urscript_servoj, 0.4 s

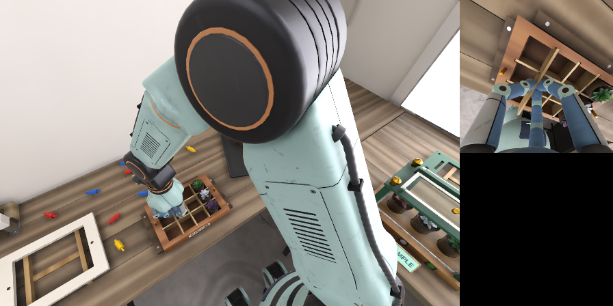R joints -24 19 119 -4 34 116, 351 175 51, -3 2 -100, 3 -100 -2, 0, tips 0 -10 146, 5 4 145, -5 4 145. Torso joints 236. Base. Camera 39 171 657, 53 -33 -78, -52 -85 0
servoj([-0.4236, 0.3332, 2.0834, -0.0759, 0.5941, 2.0236])
rq_move(255)
set_thumb([0.000, -0.010, 0.146])
set_index([0.005, 0.004, 0.145])
set_middle([-0.005, 0.004, 0.145])
set_torso([0.236])
set_base([0.000, 0.000, 0.0000])

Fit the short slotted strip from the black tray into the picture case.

servoj([-0.4276, 0.3005, 2.0791, -0.0752, 0.6318, 2.0251])
rq_move(218)
set_thumb([0.000, 0.011, 0.132])
set_index([-0.020, -0.012, 0.124])
set_middle([0.018, -0.011, 0.124])
